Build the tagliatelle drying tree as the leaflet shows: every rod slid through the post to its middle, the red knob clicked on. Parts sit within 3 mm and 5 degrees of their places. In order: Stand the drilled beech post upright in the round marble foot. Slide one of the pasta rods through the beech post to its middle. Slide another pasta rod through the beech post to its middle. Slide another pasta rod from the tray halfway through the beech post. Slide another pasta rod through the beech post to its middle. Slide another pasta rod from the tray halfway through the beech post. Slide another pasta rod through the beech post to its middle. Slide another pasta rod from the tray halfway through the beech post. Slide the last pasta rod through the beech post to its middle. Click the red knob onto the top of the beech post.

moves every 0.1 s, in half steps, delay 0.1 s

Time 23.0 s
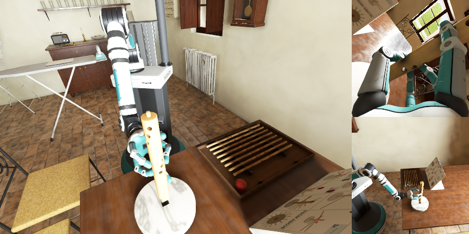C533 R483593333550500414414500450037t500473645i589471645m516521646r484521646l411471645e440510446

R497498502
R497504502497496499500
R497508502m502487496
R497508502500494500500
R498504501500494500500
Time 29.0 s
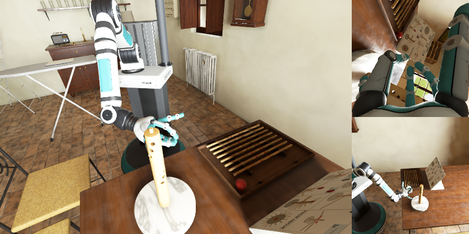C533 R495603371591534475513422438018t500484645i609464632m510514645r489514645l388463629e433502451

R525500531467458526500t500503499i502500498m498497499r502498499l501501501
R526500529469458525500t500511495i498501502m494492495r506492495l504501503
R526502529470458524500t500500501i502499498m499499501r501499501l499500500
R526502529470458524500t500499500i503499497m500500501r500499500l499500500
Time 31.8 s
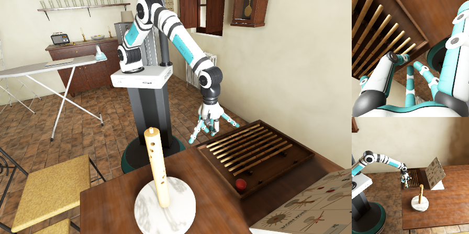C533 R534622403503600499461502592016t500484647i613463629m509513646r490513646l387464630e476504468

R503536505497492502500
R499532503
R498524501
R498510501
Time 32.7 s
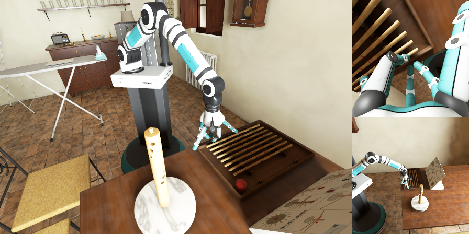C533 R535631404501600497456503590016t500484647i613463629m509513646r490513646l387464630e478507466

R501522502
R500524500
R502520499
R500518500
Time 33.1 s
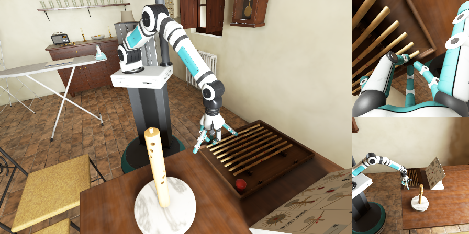C533 R535636403502600497456504590016t500484647i613463629m509513646r490513646l387464630e479510465

R499518503
R498516501
R498512501
R498506501
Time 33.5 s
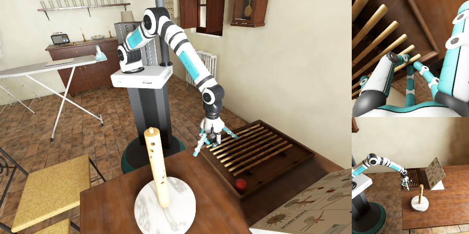C533 R535640403502600497456504590015t500484647i613463629m509513646r491512646l387464630e480513464

hold
Rt500502500m500500501r501500501
Rt500505500m498497501r503497501
Rt500505500
Rt500505500m497497500r503496500
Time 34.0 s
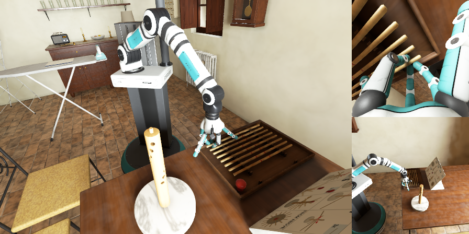C533 R535640403502600497456504590011t500487647i613463629m508511647r492511647l387464630e480513464

Rt500506497m497497498r503496498
Rt500516489i497501503m492489491r508489491l502501502
Rt500525481i494502505m487482485r513482484l505502505
Rt500527479i493503506m486481483r514480482l508502507
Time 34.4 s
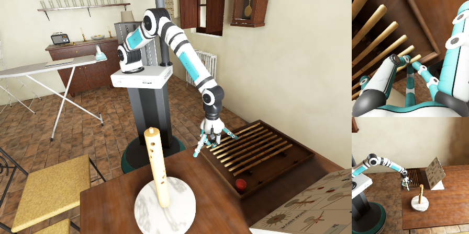C533 R535640403502600497456504590007t500489646i612463630m506509646r493509646l388464631e480513464

R499496503i494502505m487481484r514480483l508502506
R498488504i494502505l507502505
R497478507i494502505l505502504
R495470508i494502504l506502504
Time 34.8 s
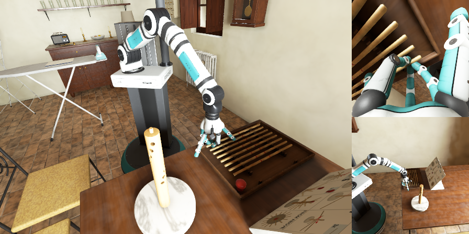C533 R535639403502600497456504590005t500490646i604466637m506509645r494509646l398467638e480512464

R495462508t500525481l506502504
R498454504l503501502
R498450504i495502503m488480484r513479483l503501502
R498454504i494502503
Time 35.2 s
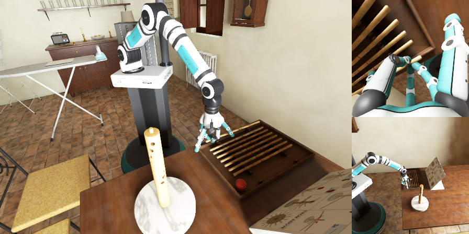C533 R535631404502600496456504590005t500490646i599468640m506509645r494509646l403468641e477506467

R499462503
R498478501i496501502l501500500
R498490501i496501502
hold
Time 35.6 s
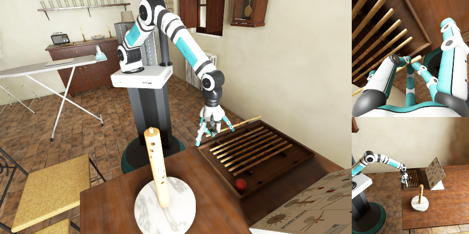C533 R535625404502600497456504590005t500490646i593470643m506509645r494509646l405469643e476504468

Rl503501501
R497496502
R484494508499506498500l504501502
R469490515496514498500r512479483l504501502
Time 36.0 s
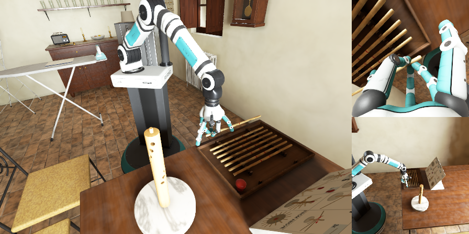C533 R533624405502600496457504590005t500490646i590471645m506509645r494509646l408470644e475502469

R452486522496520498500
R439484528496526498500
R428482533496530498500
R420480535496534498500
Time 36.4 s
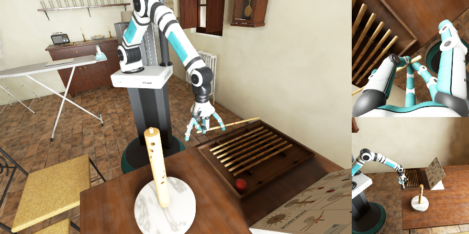C533 R521621410503600493475508596005t500490646i590471645m506509645r494509646l411471645e468493474

R416478536496536498500
R417478537496536498500
R421480537494536499500m489480485
R428480535494536499500
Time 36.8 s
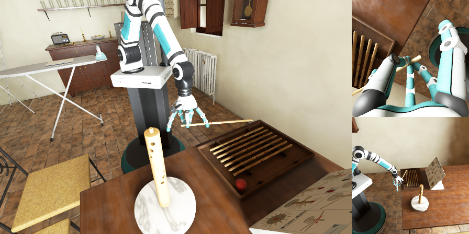C533 R506618416503599489498511599005t500490646i590471645m506509645r494509646l411471645e460484479

R435480533496536501500
R439480530494536502500
R444480532494536502500
R449480531495536503500
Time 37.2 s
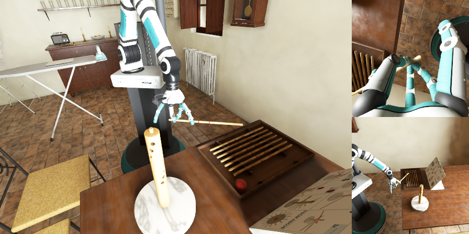C533 R490613424499599484528516595005t500490646i590471645m506509645r494509646l411471645e451476489

R453478526493534504500
R455478522493534504500
R457476518493536504500
R460476512492536505500
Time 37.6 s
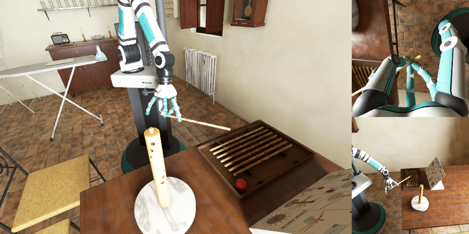C533 R480609428491598480552521583005t500490646i590471645m506509645r494509646l411471645e445472496

R461476506492536505500
R462476503493536507500m490480485r512478483
R460478493494534509500
R455484486492534510500
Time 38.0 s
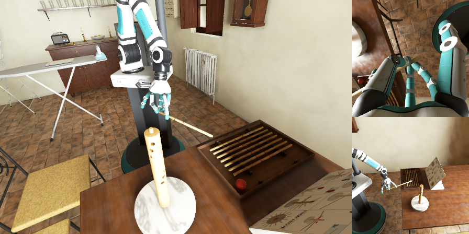C533 R472604428481596478570529565005t500490646i590471645m506509645r494509646l411471645e443471500

R446492476492534513500
R435496470490530514500
R424498464490524514500
R417498464492520513500
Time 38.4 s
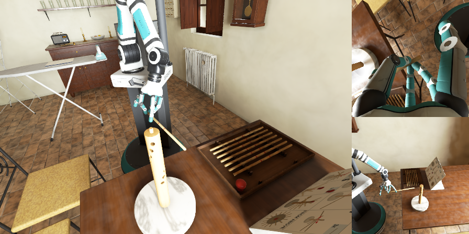C533 R458603422468592478580539546005t500490646i590471645m506509645r494509646l411471645e442471496

R422502468495512508500
R436506475498506504500
R462512482
R486518485r511477482
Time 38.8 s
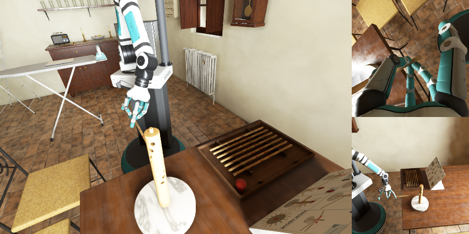C533 R445605415463590478581543540005t500490646i590471645m506509645r494509646l411471645e440472492

R497512492
hold
hold
R499498503
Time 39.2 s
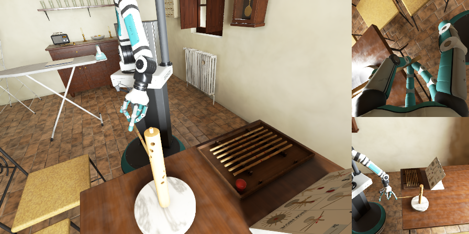C533 R444606414463590478581543540005t500490646i590471645m506509645r494509646l411471645e441473490

hold
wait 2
R500498500
R501498494
R502500492
